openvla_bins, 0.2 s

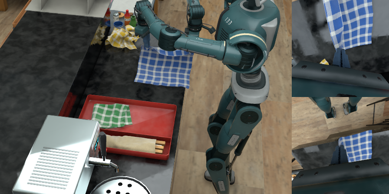R 227 -231 2113, -2 74 67, -15 66 -74, 3. L 6 -260 2134, 9 75 66, -58 57 -58, 2. Base. Camera 1359, 1 -74 -67

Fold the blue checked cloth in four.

129 127 135 128 128 128 9 128 127 134 128 128 128 8 128 128 128
